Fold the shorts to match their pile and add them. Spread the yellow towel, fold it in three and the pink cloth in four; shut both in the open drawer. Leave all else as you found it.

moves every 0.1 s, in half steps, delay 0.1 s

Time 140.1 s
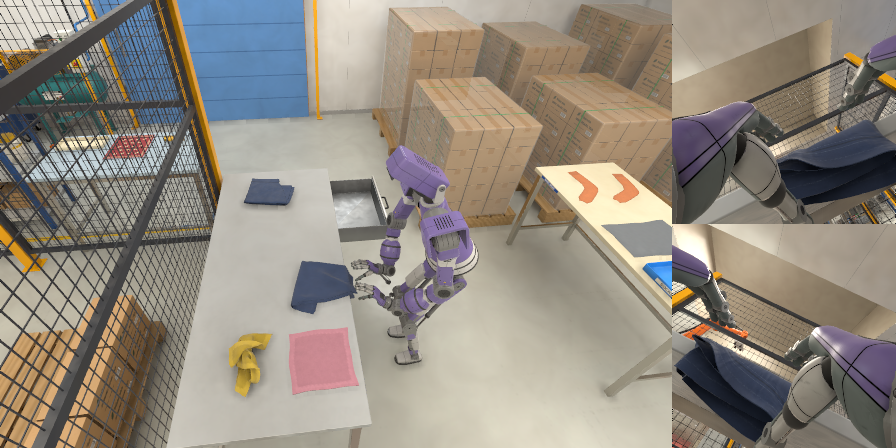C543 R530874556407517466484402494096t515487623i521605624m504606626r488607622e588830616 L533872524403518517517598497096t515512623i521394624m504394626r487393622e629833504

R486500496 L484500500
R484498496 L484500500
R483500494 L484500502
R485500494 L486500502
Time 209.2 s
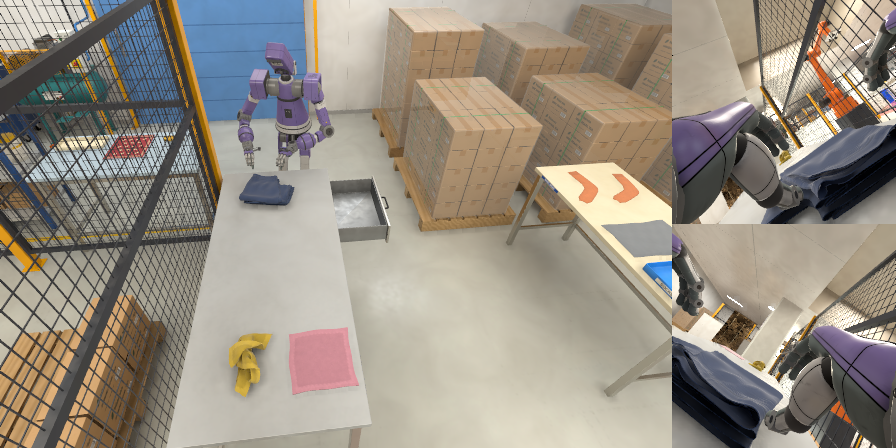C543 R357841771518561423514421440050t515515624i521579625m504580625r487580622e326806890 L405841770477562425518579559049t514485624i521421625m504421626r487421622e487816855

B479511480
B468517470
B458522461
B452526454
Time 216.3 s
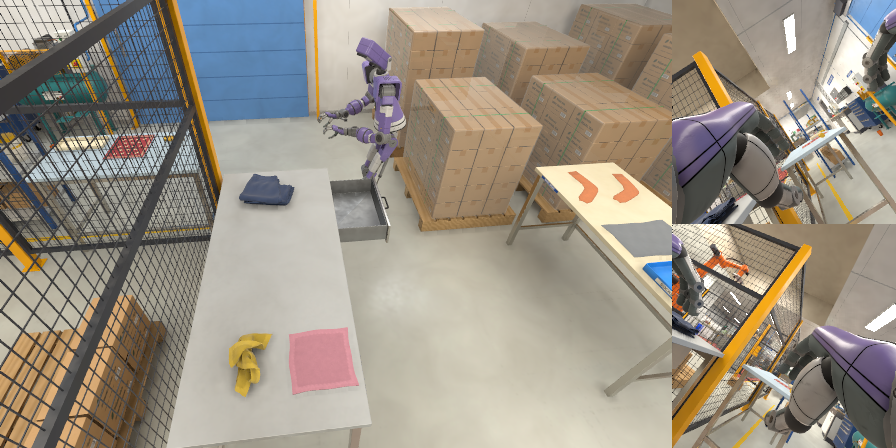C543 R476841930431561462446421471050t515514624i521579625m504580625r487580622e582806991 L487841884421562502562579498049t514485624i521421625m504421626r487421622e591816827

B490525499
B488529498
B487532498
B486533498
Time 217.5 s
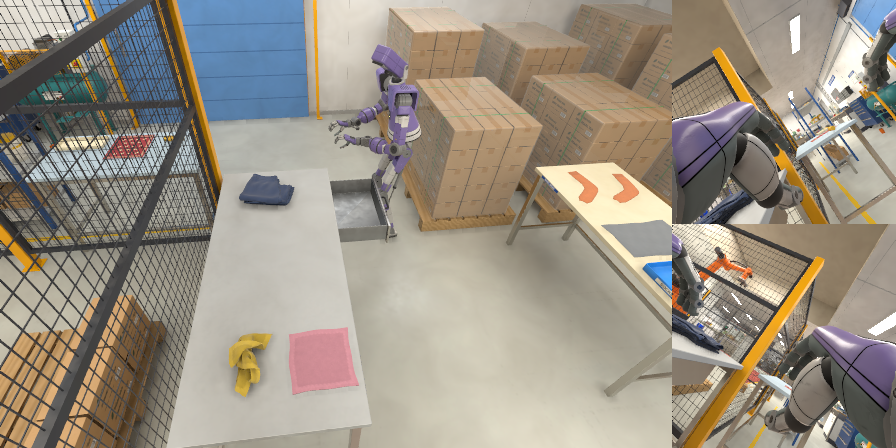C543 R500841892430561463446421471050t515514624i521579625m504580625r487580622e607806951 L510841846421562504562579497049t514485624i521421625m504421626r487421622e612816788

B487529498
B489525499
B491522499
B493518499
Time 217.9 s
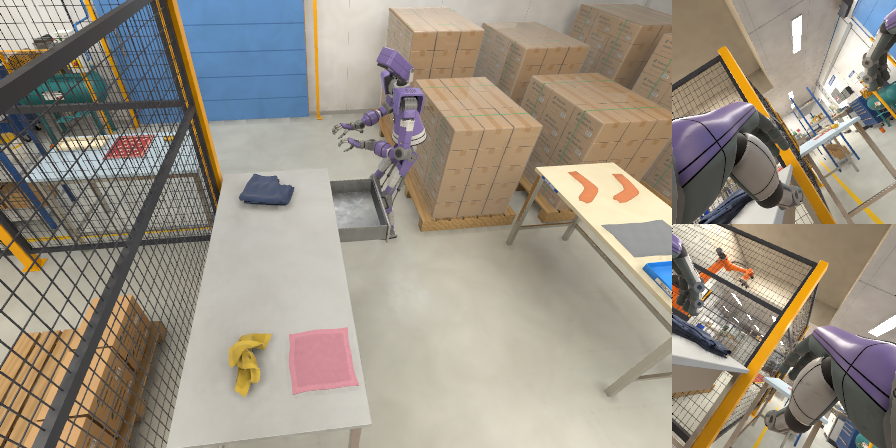C543 R507841880430561464446421472050t515514624i521579625m504580625r487580622e614806939 L517841834421562504562579497049t514485624i521421625m504421626r487421622e619816775

B494514499
B496510500
hold
B500501500
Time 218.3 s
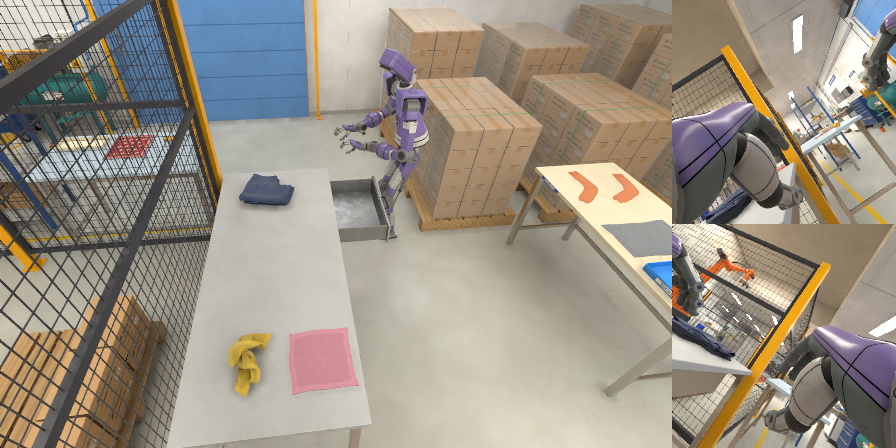C543 R510841874430561464445421472050t515514624i521579625m504580625r487580622e618806933 L520841828421562504562579497049t514485624i521421625m504421626r487421622e622816769

B500501500
B500503500
B500505500
B500506500
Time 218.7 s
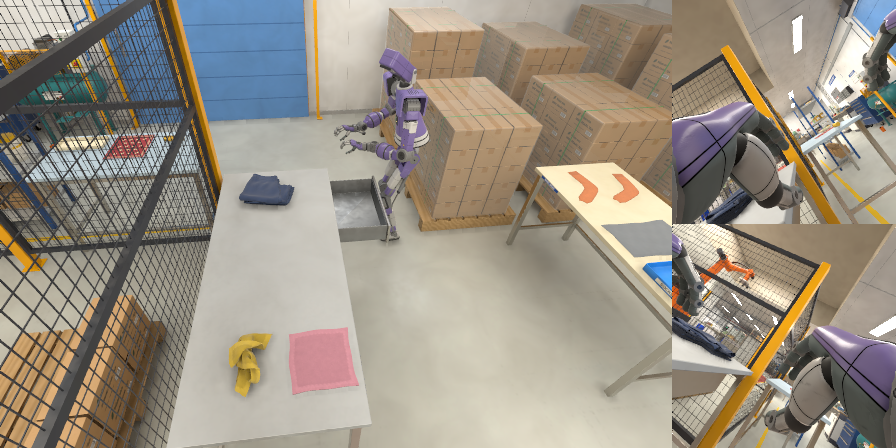C543 R510841874430561464445421472050t515514624i521579625m504580625r487580622e618806932 L520841828421562504562579497049t514485624i521421625m504421626r487421622e622816769

B500508500
B500509500
B500511500
B500512500
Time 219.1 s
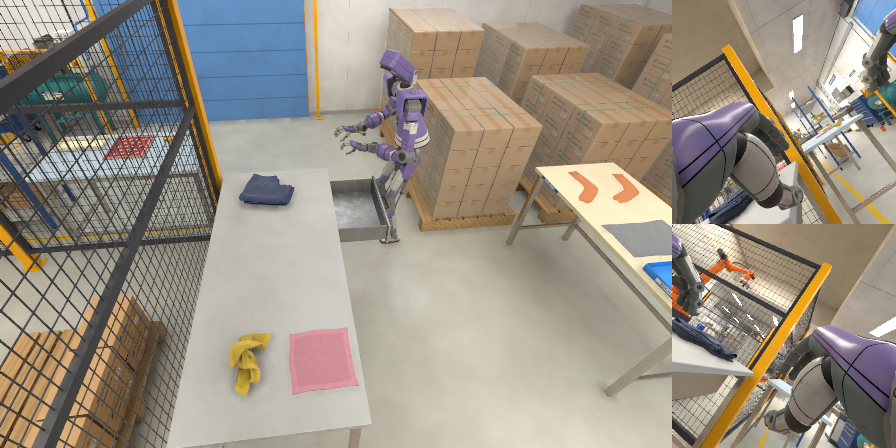C543 R511841871430561464445421472050t515514624i521579625m504580625r487580622e618806929 L521841824421562504562579497049t514485624i521421625m504421626r487421622e623816765

B500514500
B500515500
B500516500
B500517500
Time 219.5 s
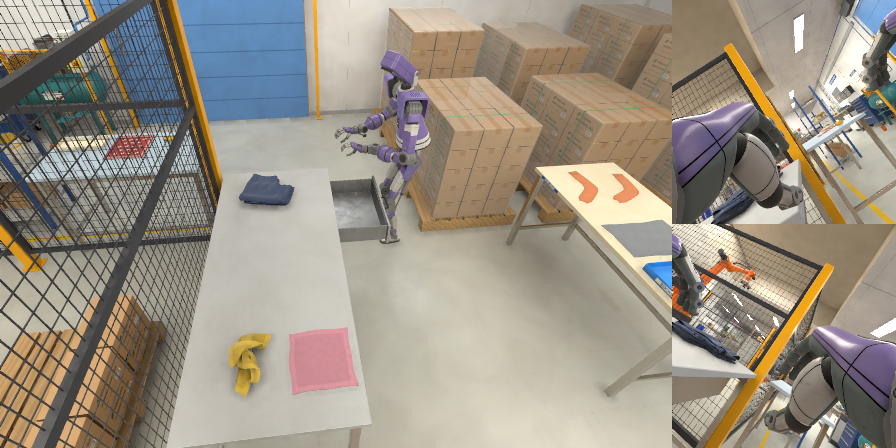C543 R511841865430561464445421472050t515514624i521579625m504580625r487580622e619806923 L521841818421562504562579497049t514485624i521421625m504421626r487421622e623816759

B500519501
B500520501
B500521500
B500523500
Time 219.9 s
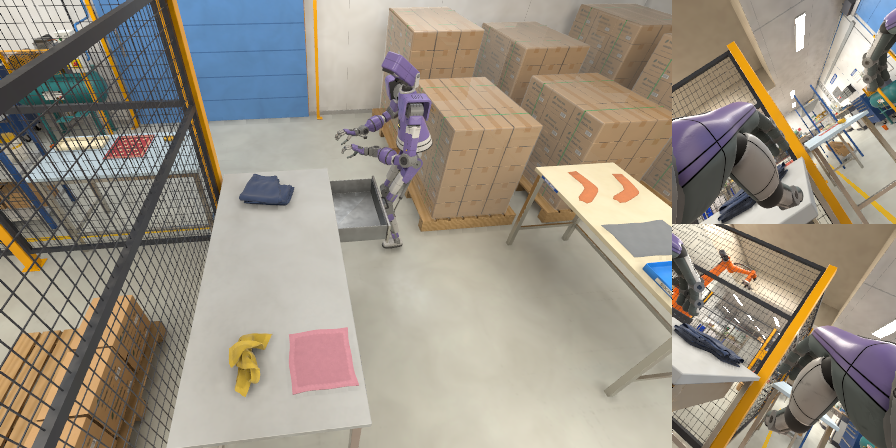C543 R512841857430561464445421472050t515514624i521579625m504580625r487580622e619806915 L522841810421562504562579497049t514485624i521421625m504421626r487421622e624816752

B500524500
B500525500
B500527500
B500528501
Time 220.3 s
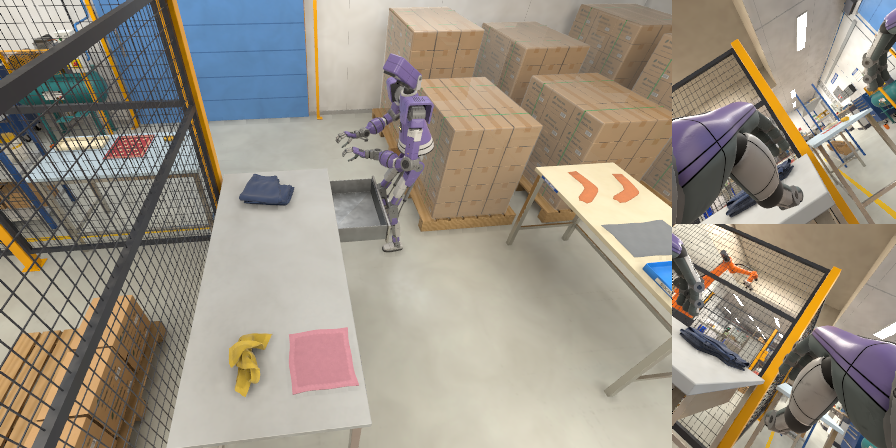C543 R513841847430561464445421472050t515514624i521579625m504580625r487580622e621806905 L523841800421562504562579497049t514485624i521421625m504421626r487421622e626816741

B500528501
B500530500
B500531500
B500531500
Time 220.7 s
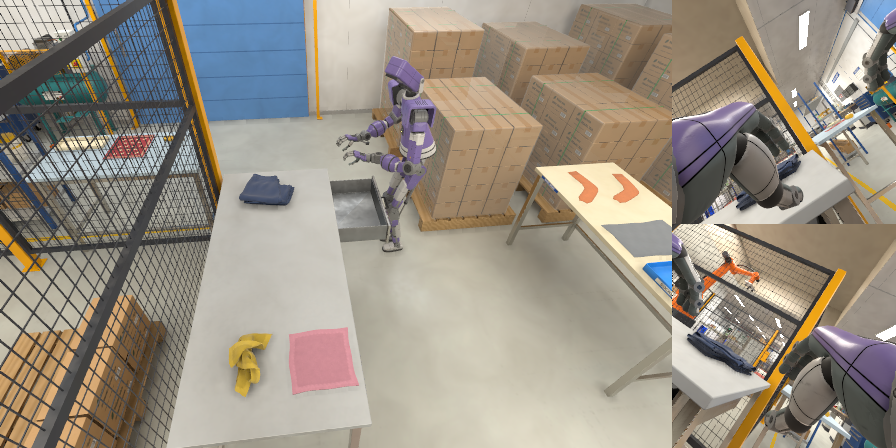C543 R515841834430561464446421472050t515514624i521579625m504580625r487580622e622806892 L525841787421562504562579497049t514485624i521421625m504421626r487421622e627816729

B499532501
B499533501
B500534500
B501535500
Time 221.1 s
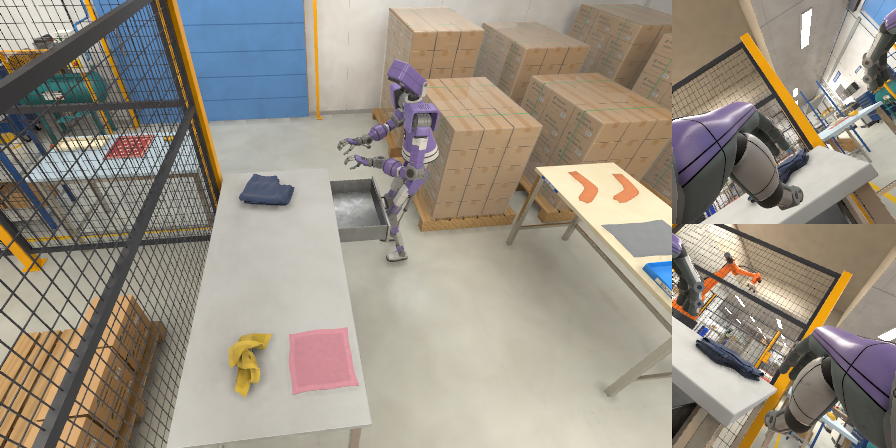C543 R517841820430561464446421472050t515514624i521579625m504580625r487580622e624806878 L527841773421562504562579497049t514485624i521421625m504421626r487421622e629816715

B500536500
B500537501
B500537501
B500538500
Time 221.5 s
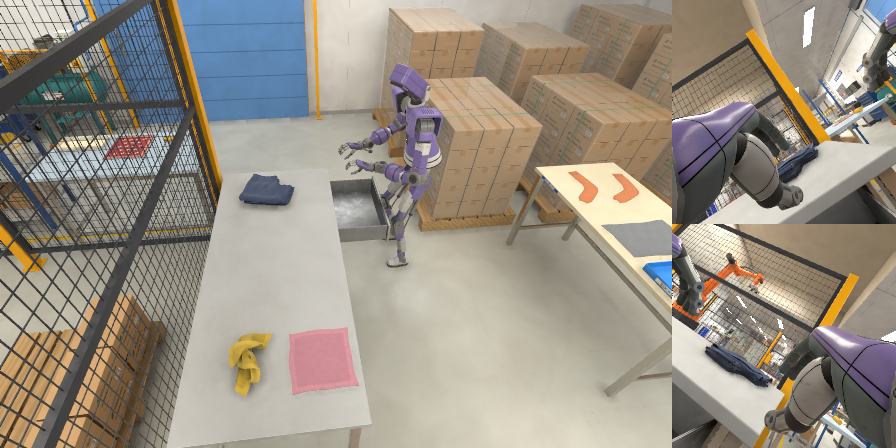C543 R518841804430561464446421472050t515514624i521579625m504580625r487580622e625806863 L529841757421562504562579497049t514485624i521421625m504421626r487421622e631816699

B500537500
B500538501
B500540501
B500541500
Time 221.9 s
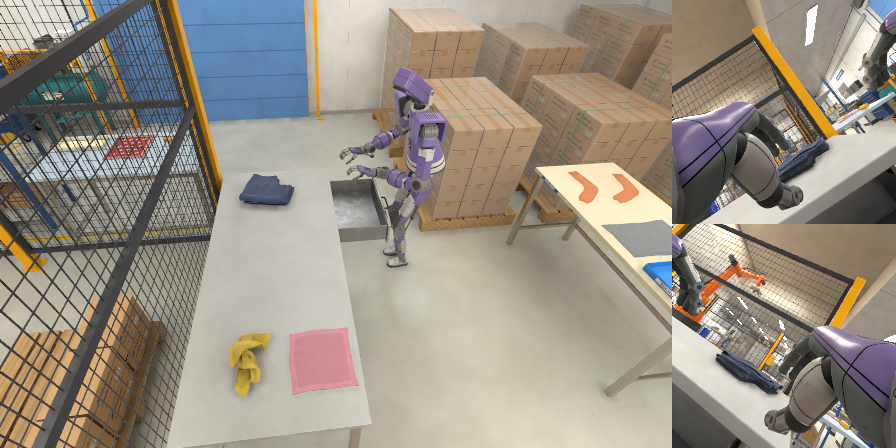C543 R520841787430561463446421471050t515514624i521579625m504580625r487580622e627806846 L531841741421562504562579497049t514485624i521421625m504421626r487421622e633816683

B500541500
B500540501
B500540501
B500540500
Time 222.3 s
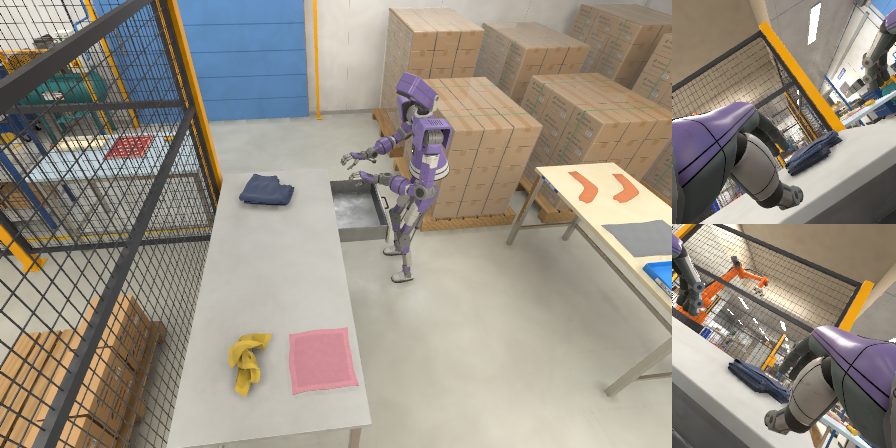C543 R522841769430561463446421471050t515514624i521579625m504580625r487580622e629806828 L533841723421562504562579497049t514485624i521421625m504421626r487421622e635816665

B500541500
B500541500
B500542501
B500542501
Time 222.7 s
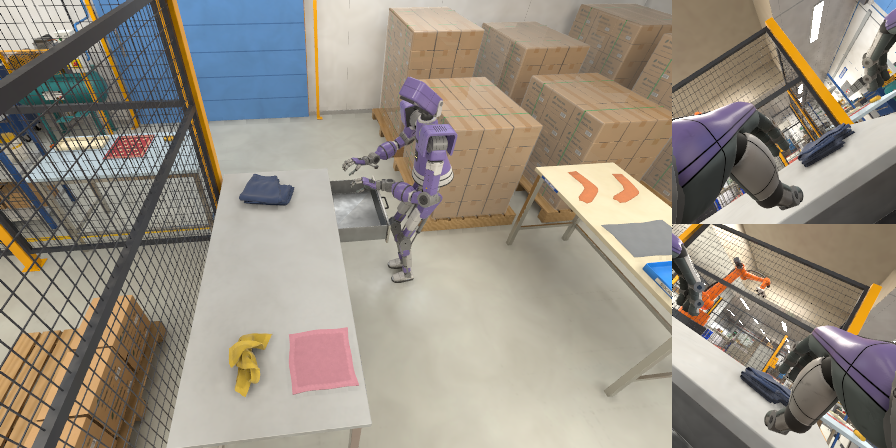C543 R525841752430561463446421471050t515514624i521579625m504580625r487580622e631806811 L535841705421562504562579497049t514485624i521421625m504421626r487421622e638816647

B500541501
B500540500
B500541500
B500541500
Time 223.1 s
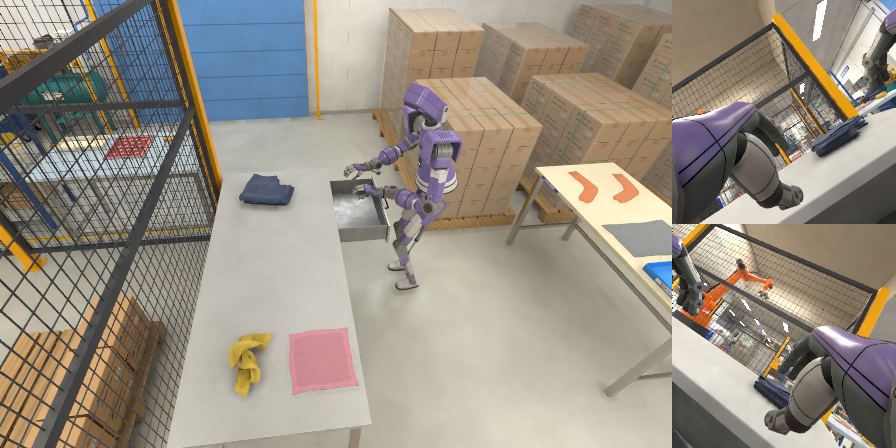C543 R527841734430561463446421471050t515514624i521579625m504580625r487580622e633806793 L537841687421562503562579497049t514485624i521421625m504421626r487421622e640816629

B500541501
B500539501
B500539500
B500539500
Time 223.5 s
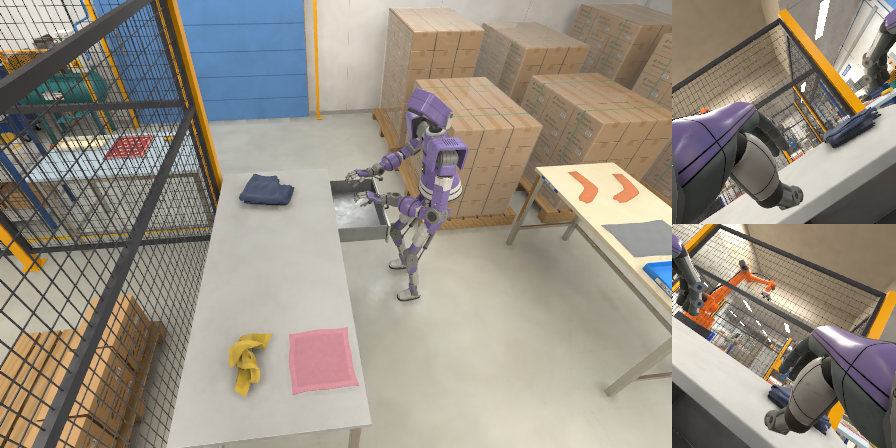C543 R529841716430561463446421471050t515514624i521579625m504580625r487580622e636806775 L540841669421562503562579498049t514485624i521421625m504421626r487421622e642816612

B500539501
B500539501
B500537500
B500536500
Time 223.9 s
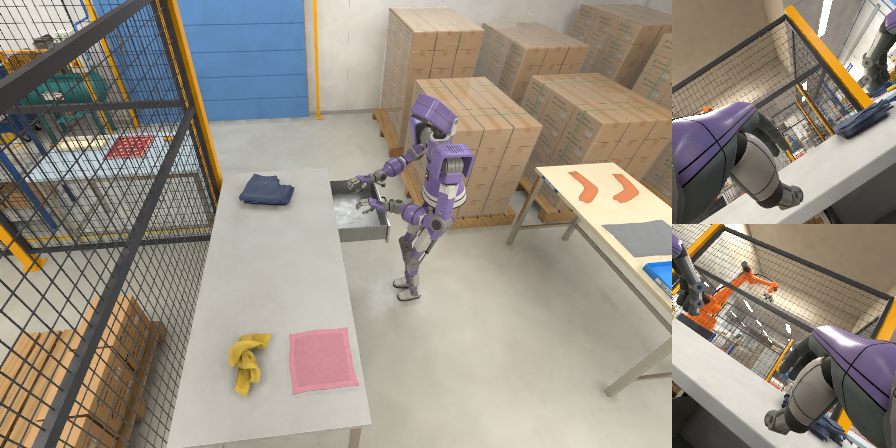C543 R531841698430561463446421471050t515514624i521579625m504580625r487580622e638806758 L542841652421562503562579498049t514485624i521421625m504421626r487421622e645816595

B500535500
B500535501
B500535501
B500534500
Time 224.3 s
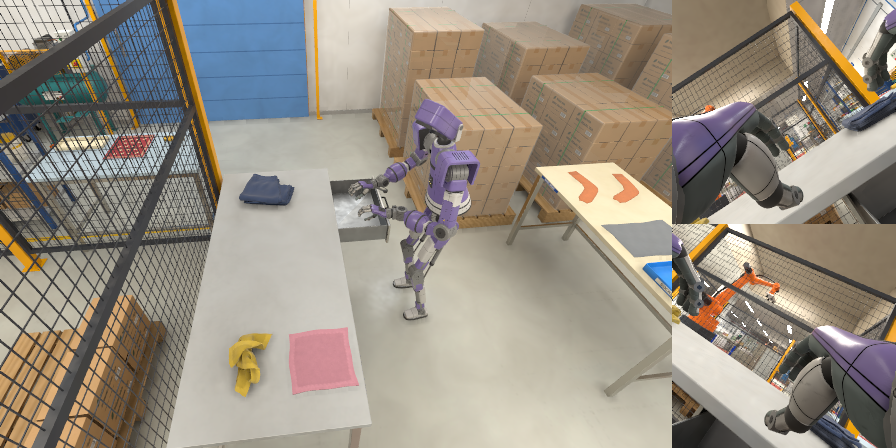C543 R533841683430561463446421471050t515514624i521579625m504580625r487580622e640806743 L544841637421562503562579498049t514485624i521421625m504421626r487421622e647816579

B500533500
B500531500
B500530501
B500530501
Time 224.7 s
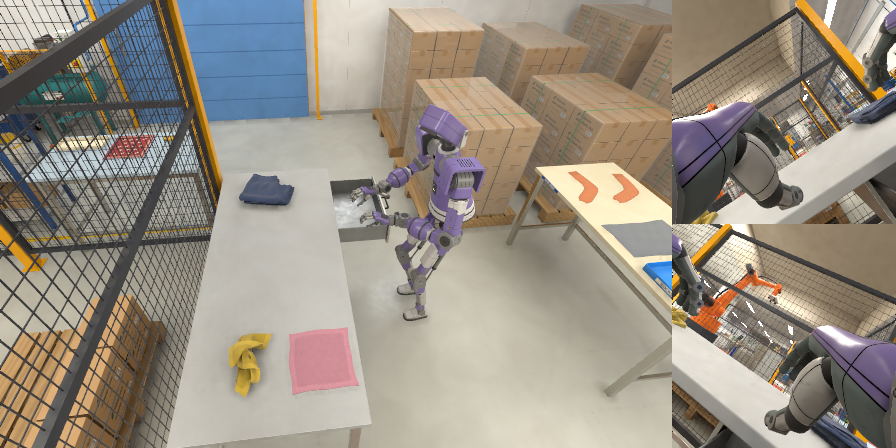C543 R535841669430561463446421471050t515514624i521579625m504580625r487580622e641806729 L546841622421562503562579498049t514485624i521421625m504421626r487421622e649816565

B500529500
B500528500
B500527500
B500525500
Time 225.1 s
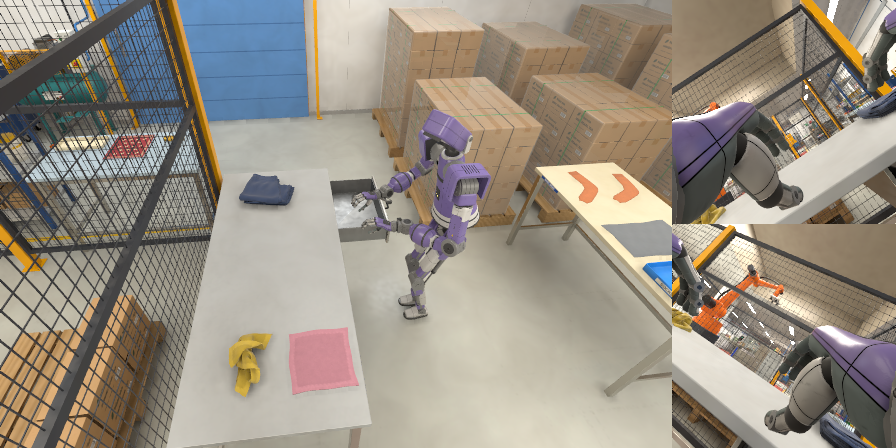C543 R536841656430561463446421471050t515514624i521579625m504580625r487580622e643806716 L547841609421562503562579498049t514485624i521421625m504421626r487421622e650816552

B500524500
B500523501
B500521501
B500520500
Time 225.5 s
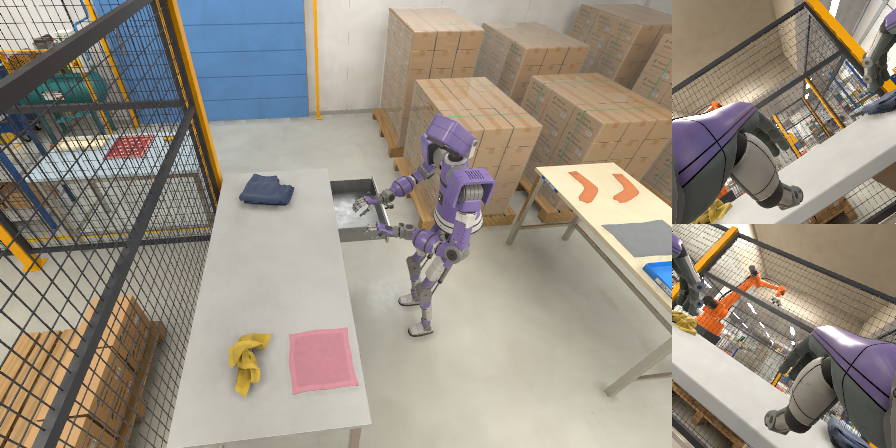C543 R538841645430561463446421471050t515514624i521579625m504580625r487580622e644806705 L549841599421562503562579498049t514485624i521421625m504421626r487421622e652816542

B500519500
B500517500
B500516500
B500515500
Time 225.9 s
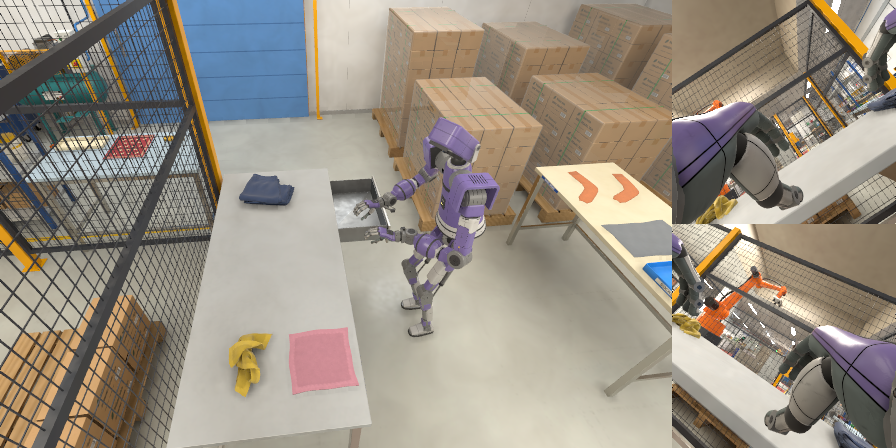C543 R539841637431561463446421471050t515514624i521579625m504580625r487580622e645806697 L550841590421562503562579498049t514485624i521421625m504421626r487421622e653816534

B500514500
B500512500
B500511500
B500510501
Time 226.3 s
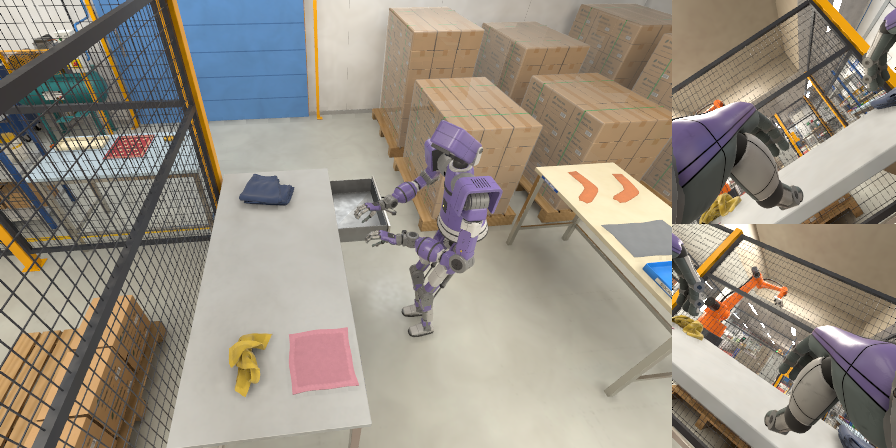C543 R540841631430561463446421471050t515514624i521579625m504580625r487580622e646806691 L551841584421562503562579498049t514485624i521421625m504421626r487421622e654816528

B500508501
B500506500
B500504500
B500503500
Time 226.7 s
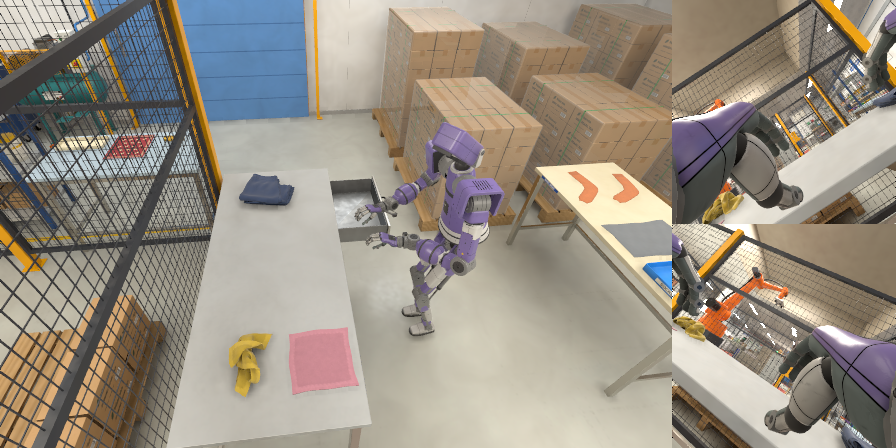C543 R540841627431561463446421471050t515514624i521579625m504580625r487580622e646806687 L551841581421562503562579498049t514485624i521421625m504421626r487421622e654816524

hold
B500502500
B502503500
B504506500
